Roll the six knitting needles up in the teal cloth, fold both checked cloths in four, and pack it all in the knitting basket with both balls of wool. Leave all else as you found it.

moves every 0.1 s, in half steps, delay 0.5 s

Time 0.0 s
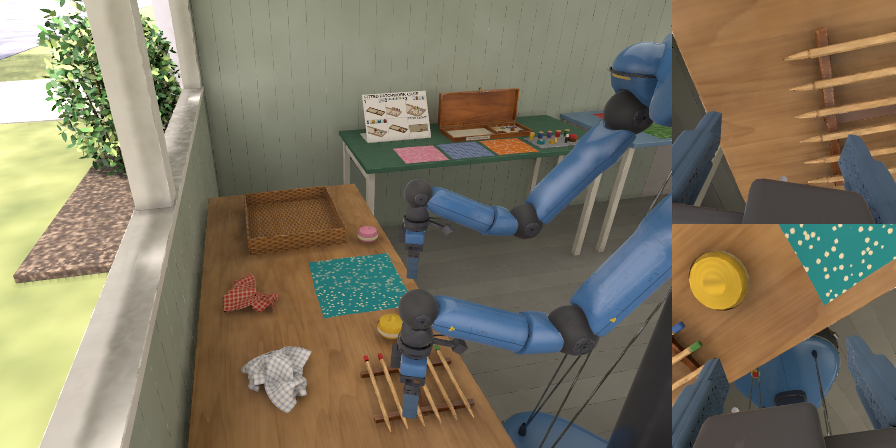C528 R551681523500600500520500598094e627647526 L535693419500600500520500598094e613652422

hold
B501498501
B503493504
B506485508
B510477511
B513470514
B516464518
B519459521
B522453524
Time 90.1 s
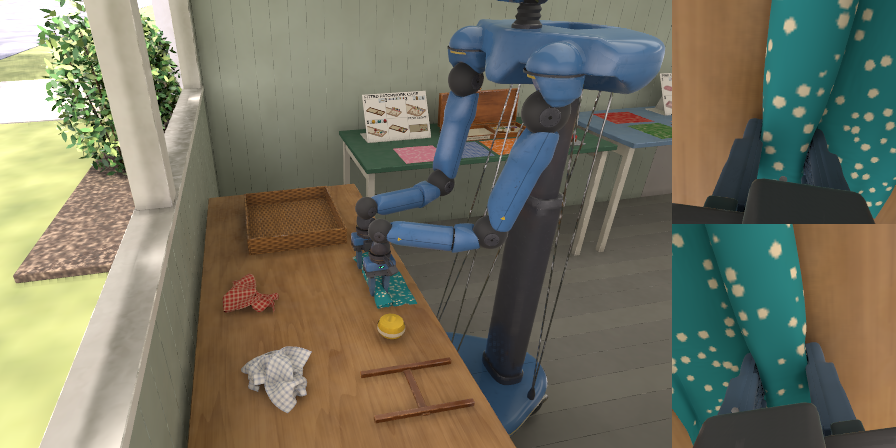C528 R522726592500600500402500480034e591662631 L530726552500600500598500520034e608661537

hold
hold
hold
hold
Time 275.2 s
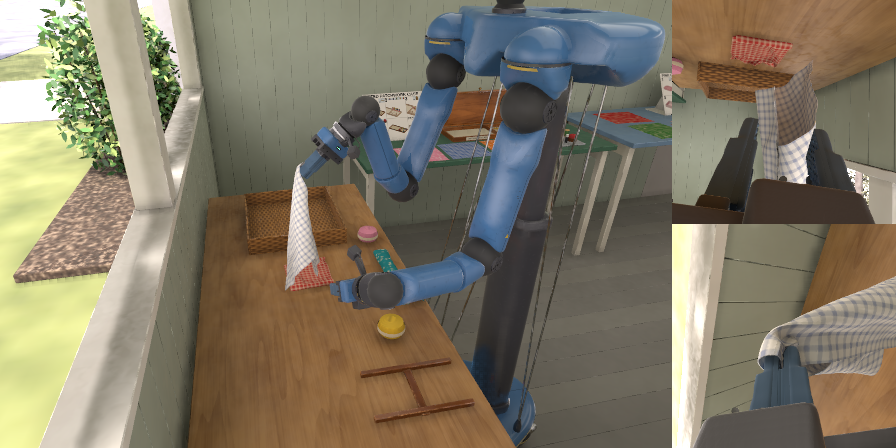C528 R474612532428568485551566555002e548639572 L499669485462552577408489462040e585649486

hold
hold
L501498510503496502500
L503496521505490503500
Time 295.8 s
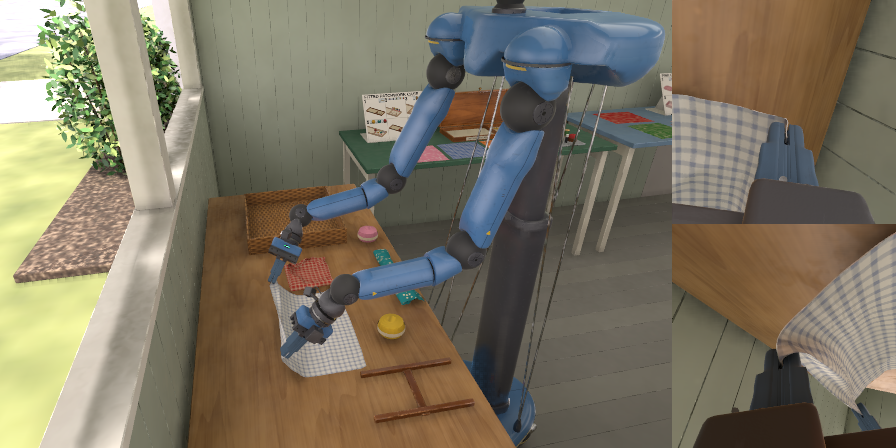C528 R444704539462565435591540486002e542642595 L461704463433573485429431484002e577647492

R490502501 L491502496
hold
hold
hold
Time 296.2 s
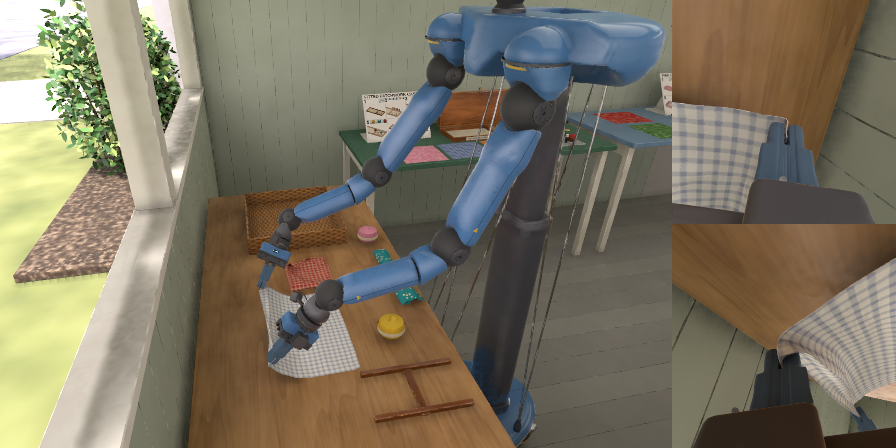C528 R435707537462567437591540488002e530635592 L452707461434574486428433484002e567643489

R500500500
R500500500 L503498499
R503496502503496502500 L506496499499500497500
R511492505507490504500 L510492499
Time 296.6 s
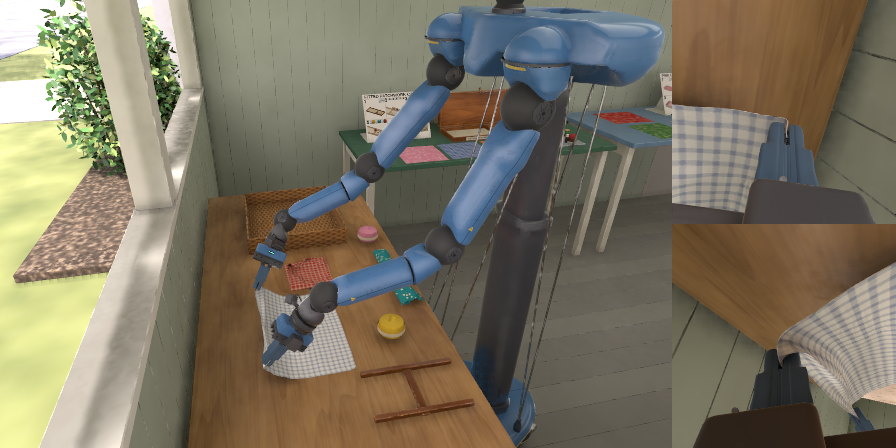C528 R433708537463568437591540489002e524630590 L450708460434574486428433484002e563641488

R516488505507484507500 L515486503
R518484505506478509500 L521484504501498498500
R520482506508476510500 L524482504
R522482507510474511500 L524482504499500497500
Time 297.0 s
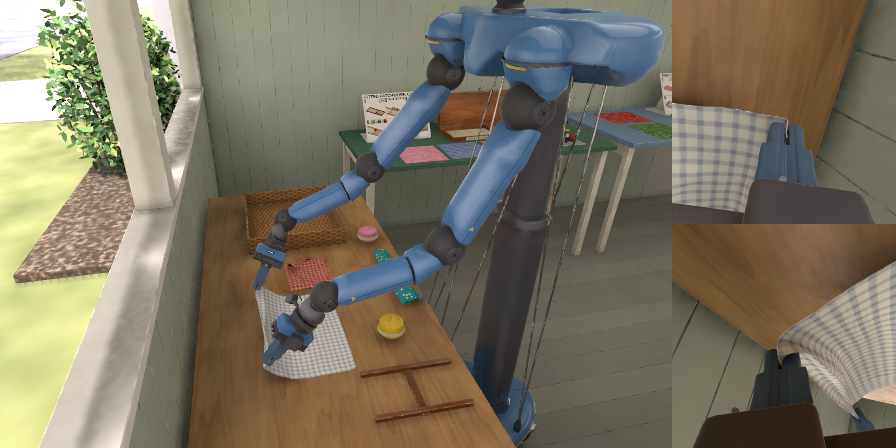C528 R433708537463568437591540489002e524630590 L451708460434574486427433484002e563642488

R525484509511472509500 L524484504499500497500
R525484509512470510500 L524484504
R525488509511472512500 L526486505501500498500
R525490509510474511500 L527488503
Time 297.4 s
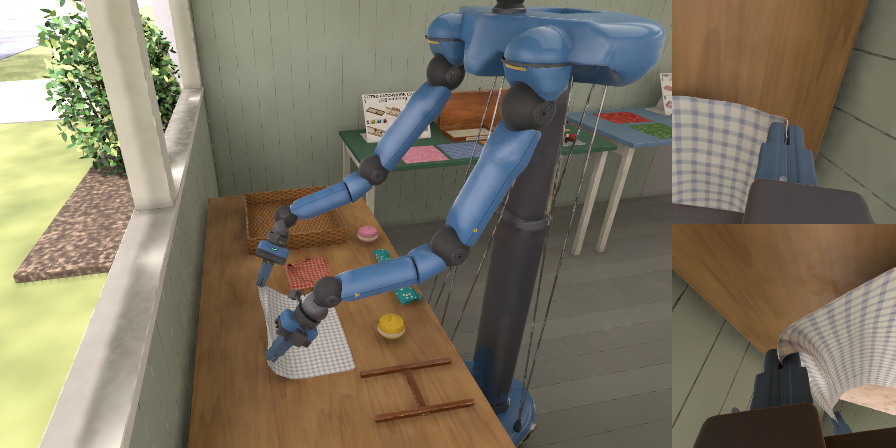C528 R437705537468569435589545504002e527633592 L454705461436575486427434484002e566643489

R525492509508474510500 L527492503
R525494509505474510500 L527494503
R525496509505474510500 L525494502
R525494509505474510500 L528496501
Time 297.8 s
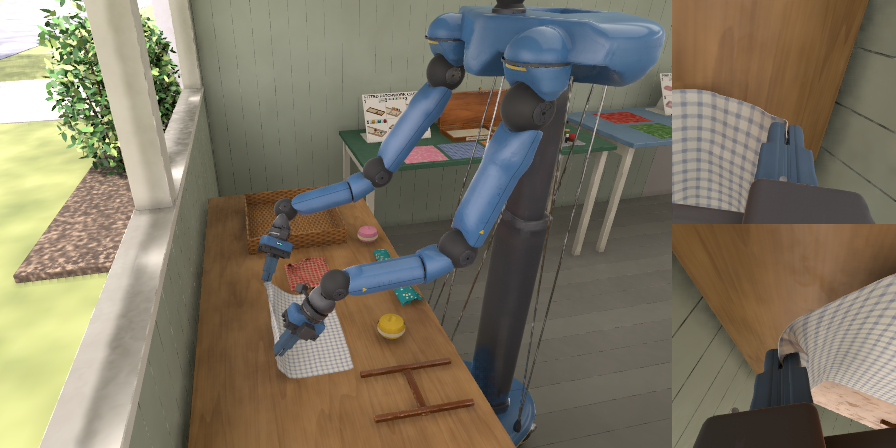C528 R442701538476572435582551526002e530636593 L459701463437576486426435484002e572646490

R527496510505474510500 L528496501
R528496511505474510500 L529496502
R528498511505474510500 L529496502
R528496511505476510500 L529496502
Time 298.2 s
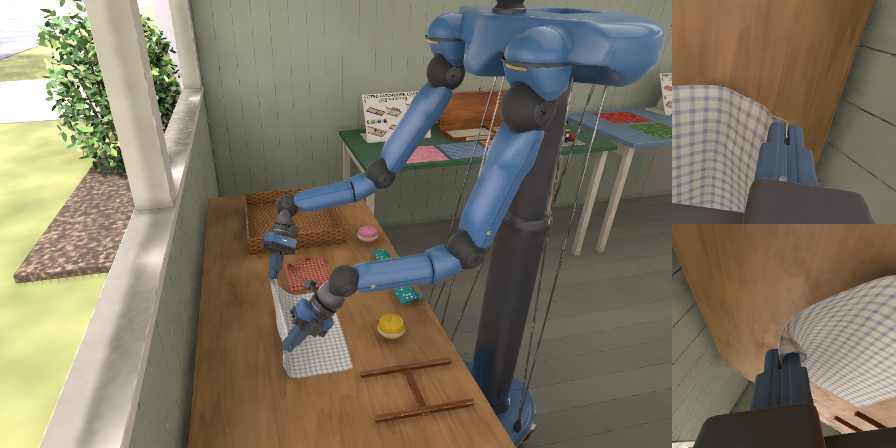C528 R447700540483573434571556543002e533637594 L464700464437576487425435484002e577647492

R528498511505476510500 L529496502
R528498511505474510500 L531498501
R527498513505476510500 L529498500
R526500512505476510500 L528498501
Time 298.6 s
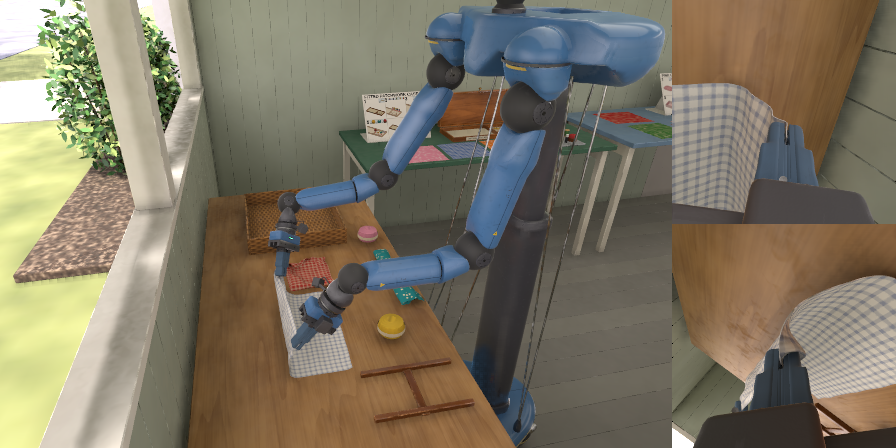C528 R453699541490574433556560557002e535639595 L470699465437576487425436484002e583649493

R526502512503476509500 L528500501
R527504513502476508500 L528502501
R526508512501476510500 L528506501
R526510512501476510500 L528510501
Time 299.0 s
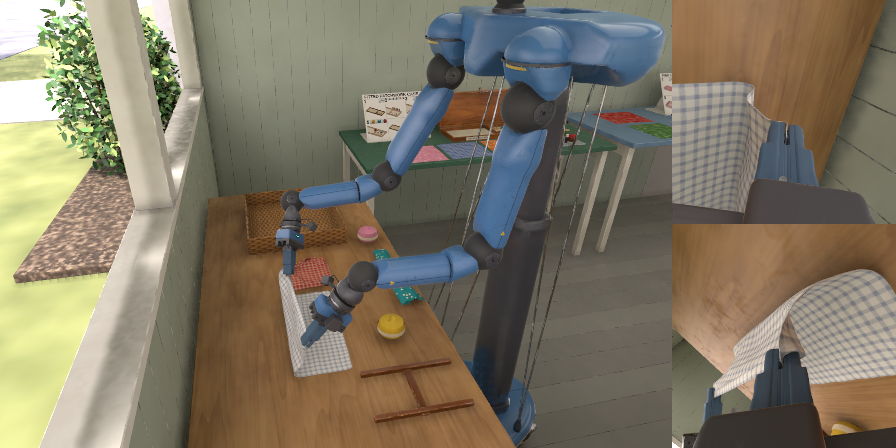C528 R459698542497575434540562568002e538640596 L476699466437576487425436484002e589650495

R526512512502476508500 L528512501
R527514510501476510500 L527514503
R526518507501476510500 L526518505
R527520506499476509500 L526520505
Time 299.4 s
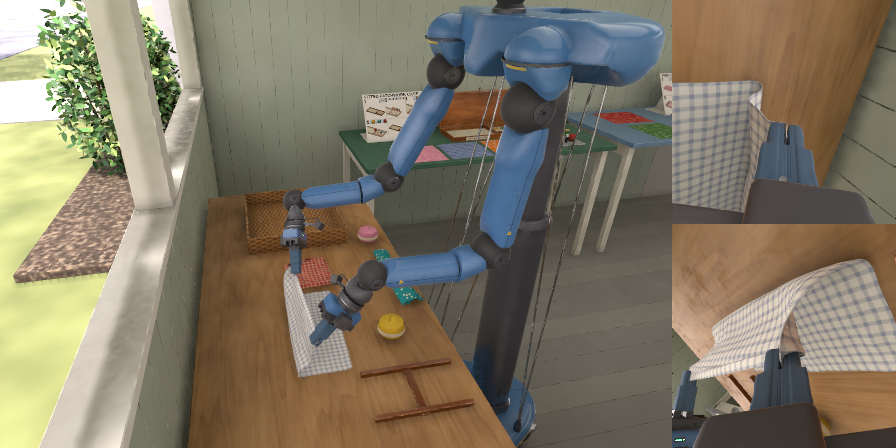C528 R465699544504575434522564574002e540642597 L481699468437577487425436484002e595651496

R526520505499476509500 L526520505
R525520506500478507500 L525520506
R522520507500478507500 L523520505
R525520506499478509500 L523522505
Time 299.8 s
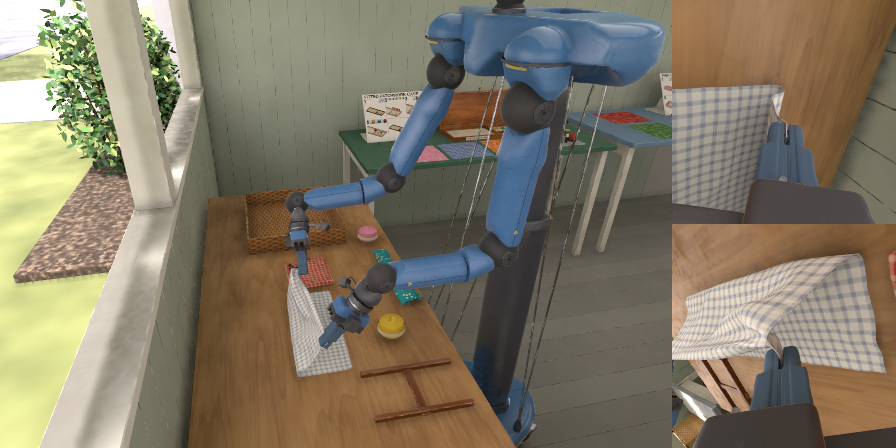C528 R470702546510576435504565576002e542642597 L487702468437576487425436484002e600651498

R525522506498478511500 L523522505
R525524506496476509500 L525524506
R526526507496476509500 L525526506
R525528506495476511500 L525528506
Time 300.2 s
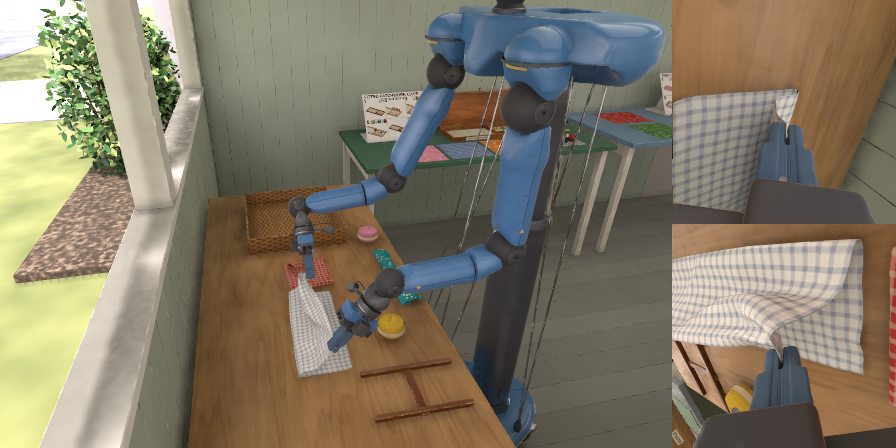C528 R476707548516576437486565575002e543643597 L492707470437576487425436483002e605651499

R526530505495478511500 L526530505
R523528505496480509500 L521526504
R518522505497484508500 L517522504
R511514502498488506500 L512516503
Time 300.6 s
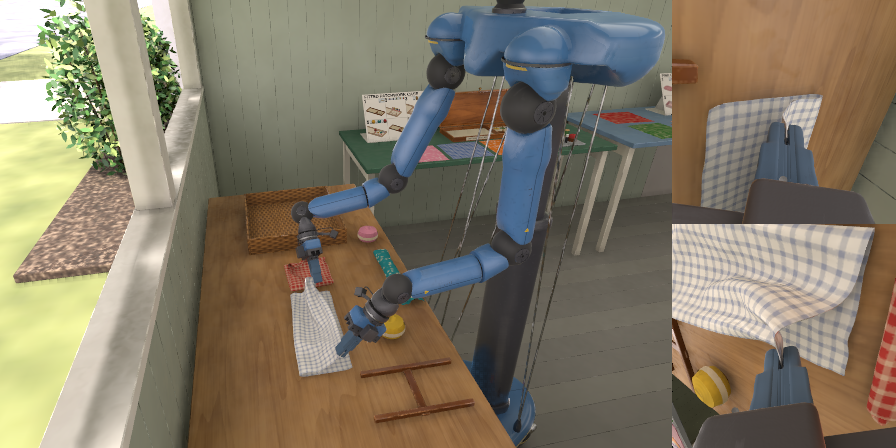C528 R481712549522576439468565569002e544643598 L497712471437576487425436484002e609651500

R506508502 L506508502
R502502501500498500500 L503502499
hold
hold
